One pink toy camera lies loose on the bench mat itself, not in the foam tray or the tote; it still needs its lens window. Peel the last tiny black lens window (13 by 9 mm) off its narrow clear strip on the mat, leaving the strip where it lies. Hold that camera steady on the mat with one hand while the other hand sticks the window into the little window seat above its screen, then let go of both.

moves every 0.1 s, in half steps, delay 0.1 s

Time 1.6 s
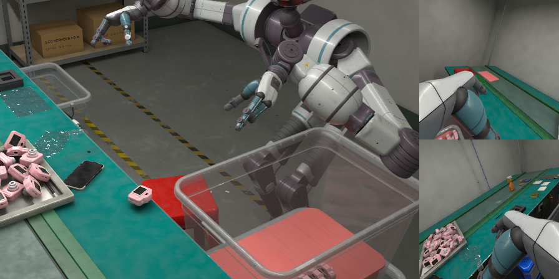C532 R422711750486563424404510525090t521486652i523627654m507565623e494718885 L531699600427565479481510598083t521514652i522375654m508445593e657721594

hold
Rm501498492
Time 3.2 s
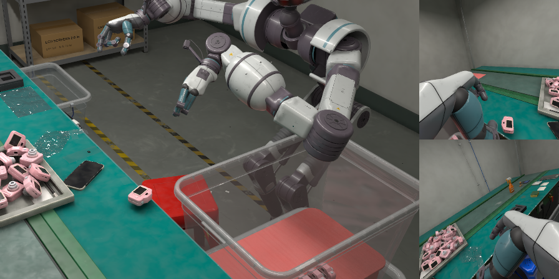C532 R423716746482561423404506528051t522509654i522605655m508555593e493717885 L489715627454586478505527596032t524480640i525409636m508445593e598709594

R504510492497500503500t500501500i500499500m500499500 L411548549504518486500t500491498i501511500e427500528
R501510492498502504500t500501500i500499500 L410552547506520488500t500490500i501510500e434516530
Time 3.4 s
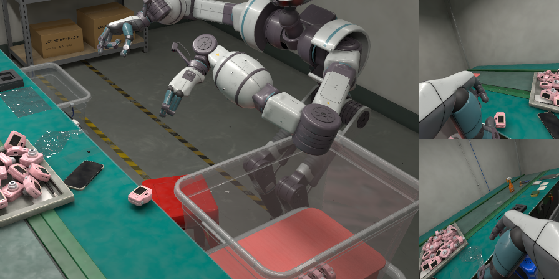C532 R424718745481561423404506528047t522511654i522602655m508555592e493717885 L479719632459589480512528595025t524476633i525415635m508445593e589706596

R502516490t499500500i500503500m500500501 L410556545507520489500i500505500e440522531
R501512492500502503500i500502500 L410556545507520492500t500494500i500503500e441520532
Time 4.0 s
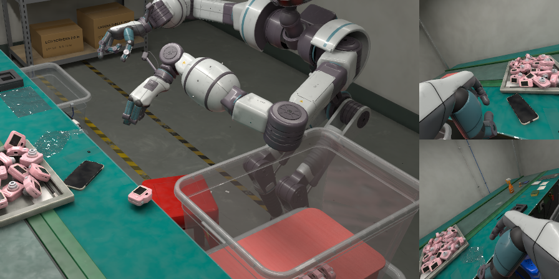C532 R424721743478558422405504530046t521512654i522603655m508554593e492716885 L450737647469595493536519591009t524464633i527424635m508446593e569710607

R502514490500502503500 L410556545507520492500t500497500e443522547
R501512492498502501500 L411558546507520492500t500496500e444520548
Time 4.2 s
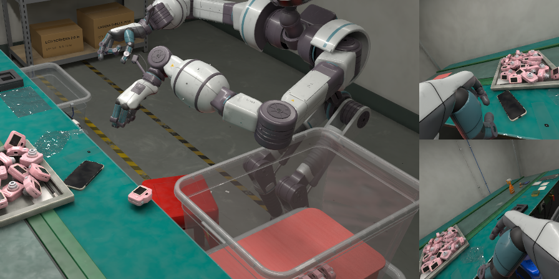C532 R424722742477558422405503530046t521513654i522603655m508554593e492716884 L441743652473596497543515589009t524464633i526425635m508446593e562712611

R502510490497502503500 L410560545507520492500t500500499e445520550
R502512490497502503500 L413564545508520491500t500498499i500503499m500500499e446522551
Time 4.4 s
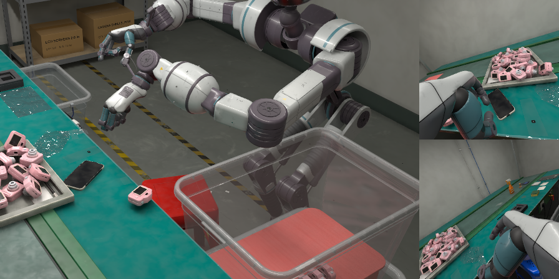C532 R425723741476558422405502531046t521513654i522603655m508554593e491714884 L432749657476597500550512586007t524462633i526425635m508446593e556713616

R502512490 L419570543508520491500t500498500i500501500m501500500e450528553
R501512492500500503500 L431574538507520492500t500499500e461532550
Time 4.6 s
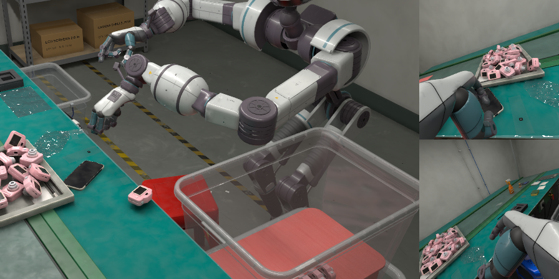C532 R425725740475557422405501532046t521513654i522603655m508554593e491716883 L423756661481598504556507583006t524462633i527426635m508446592e550715622

R502510493500500503500 L449574529506516495500t500497499i500502499m500500499e470530540
R502508496 L467564519505512496500t500498500i500499500m500500501
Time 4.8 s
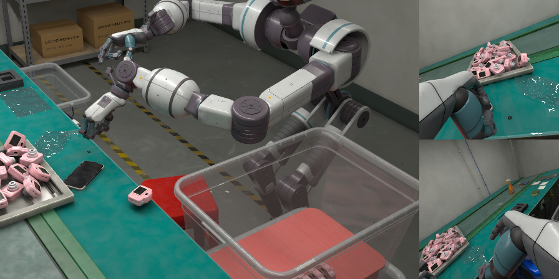C532 R425726739474557422405501532046t521513654i522603655m508554593e490718883 L417763665485599507562504579005t524461633i527426635m509446592e545718627

R502506496498502501500 L480550511504510499500
R500504497 L488534507503506500500m500500501
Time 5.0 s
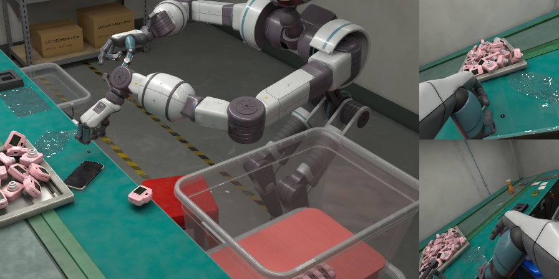C532 R425727738474556422405500532046t521513654i522603655m508554593e490719882 L414769667487599509565502576003t524459632i527426635m509446592e542720631

hold
L498504501
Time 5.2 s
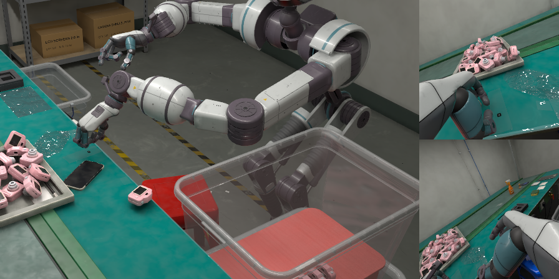C532 R425727738473556422405500533046t521513654i522603655m508554593e490721882 L413772668487599510566501575003t524459633i527425635m509446593e542722632

hold
hold
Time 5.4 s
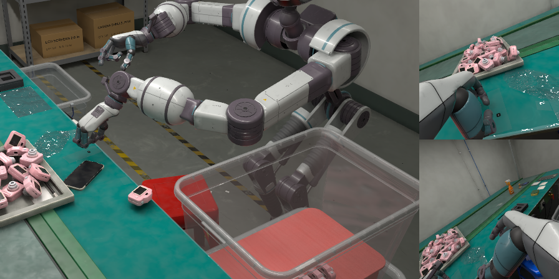C532 R425727738473556421405500532046t521513654i522603655m508554593e490721882 L413772668487599510566501575003t524459633i527425635m509446593e542722632

R500500500 L500502500
hold
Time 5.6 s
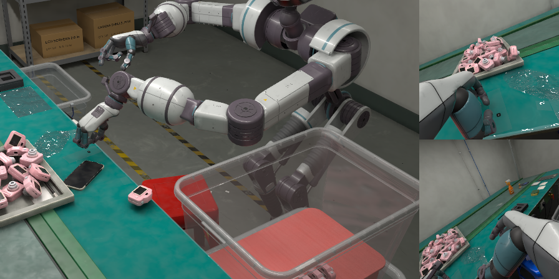C532 R425727738473556421405500532046t521513654i522603655m508554593e490721882 L413772667487599510566501575003t524459633i527425635m509446593e542723632

L498504501
L498504501
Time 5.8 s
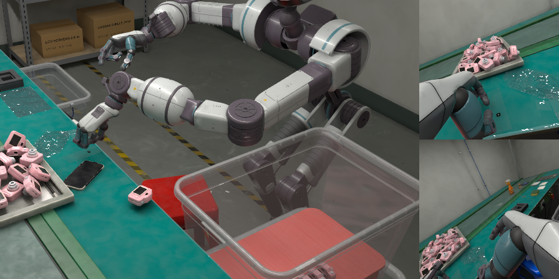C532 R425727738473556421405500532046t521513654i522603655m508554593e490721882 L413773668487599510566501575003t524459633i527425635m509446593e542723632

L498506501
L498506501
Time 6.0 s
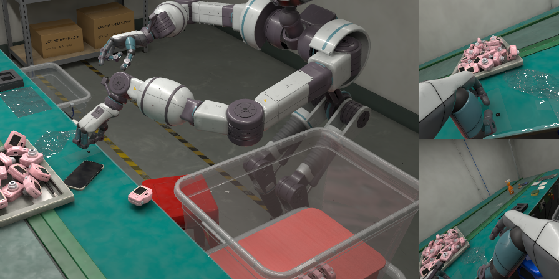C532 R425727738473556421405500532046t521513654i522603655m508554593e490721882 L412773668487599510566501575003t524459633i527425635m509446593e542723632

L500506503
L498504504
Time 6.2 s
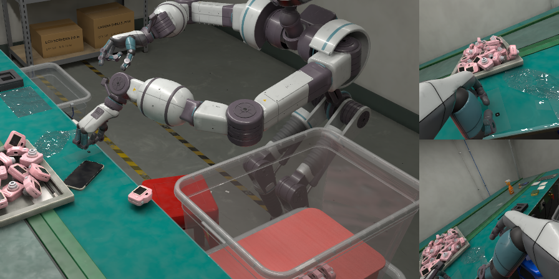C532 R425727738473556421405500532046t521513654i522603655m508554593e490721882 L412774668487599510566501575003t524459633i527425635m509446593e542723632

L497504503
L498504501
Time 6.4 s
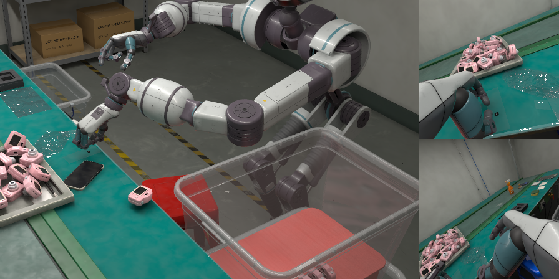C532 R425727738473556422405500532046t521513654i522603655m508554593e490721882 L412774668487599510566501575003t524459633i527425635m509446593e542724633

L498506501
L500504503500502500500
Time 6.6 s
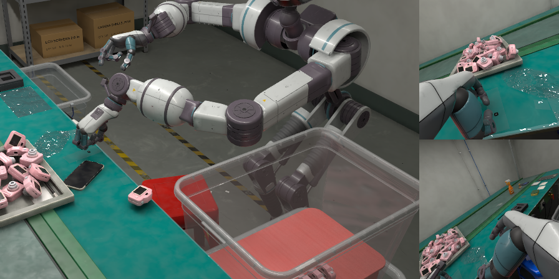C532 R425727738473556422405500532046t521513654i522603655m508554593e490721882 L412775668487599510566501575003t524459633i527425635m509446593e541724633

L500504503
L498504501
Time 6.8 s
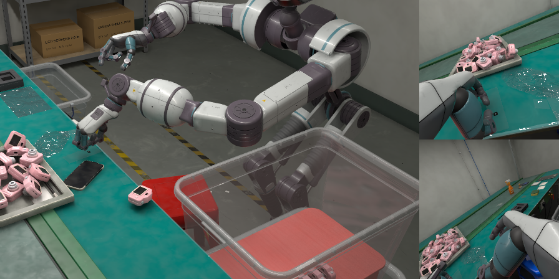C532 R425727738473556422405500532046t521513654i522603655m508554593e490721882 L412775669487599510566501575003t524459633i527425635m509446593e541724633

L497506503
L497506503
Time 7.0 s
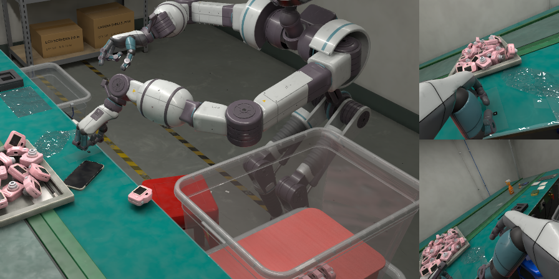C532 R425727738473556422405500532046t521513654i522603655m508554593e490721882 L412776669487599510567501575003t524459633i527425635m509446593e541724633

hold
L500504503
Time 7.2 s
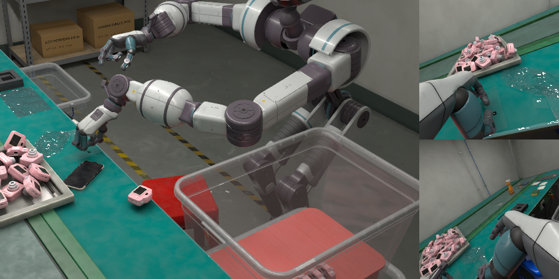C532 R425727738473556422405500532046t521513654i522603655m508554593e490721882 L411776669487599510567501575003t524459633i527425635m509446593e541725634

L500504503
L498506504
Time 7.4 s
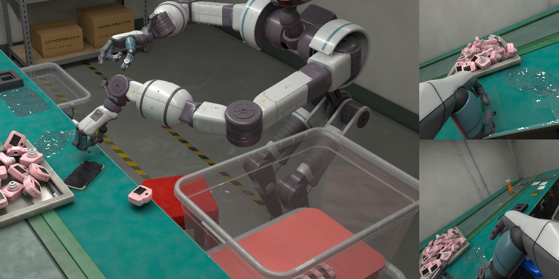C532 R425727738473556422405500532046t521513654i522603655m508554593e490721882 L411777669487599510567501575003t524459633i527425635m509446593e541725634

L497504503
L497504503
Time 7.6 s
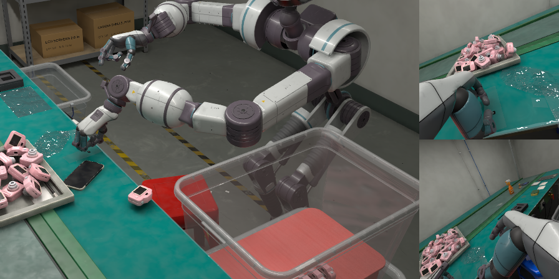C532 R425727738473556422405500532046t521513654i522603655m508554593e490721882 L411777670487599510567501575003t524459633i527425635m509446593e541725634

L498504501
L498504501
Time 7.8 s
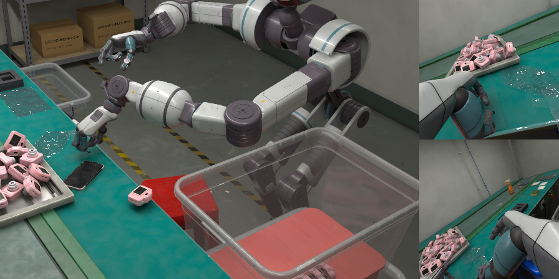C532 R425727738473556422405500532046t521513654i522603655m508554593e490721882 L411777670487599510567501575003t524459633i527425635m509446593e541725634

L498506501
L498504501
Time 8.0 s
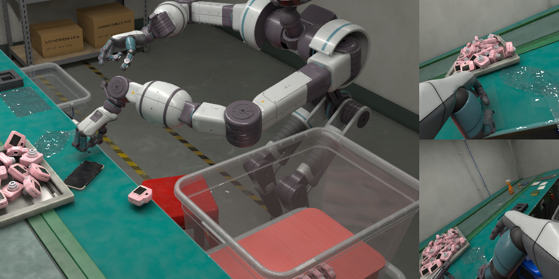C532 R425727738473556422405500532046t521513654i522603655m508554593e490721882 L411778670487599510567501575003t524459633i527425635m509446593e541726635

L500506503
L500504503
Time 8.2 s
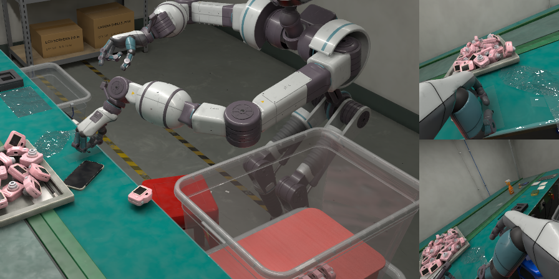C532 R425727738473556422405500532046t521513654i522603655m508554593e490721882 L411778670487599510567501575003t524459633i527425635m509446593e540726635

L498506501502500499500
L498504501
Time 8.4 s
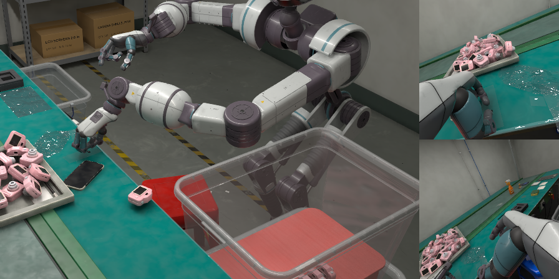C532 R425727738473556422405500532046t521513654i522603655m508554593e490721882 L411779670487599510567501575003t524459633i527425635m509446593e540726635

L498506501e500496500
hold
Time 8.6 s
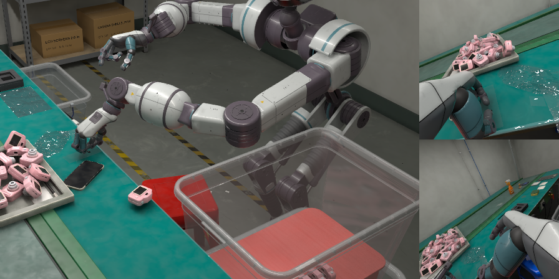C532 R425727738473556422405500532046t521513654i522603655m508554593e490721882 L410780671488599511567500575003t524459633i527425635m509446593e540727636

L500504500
L500506500
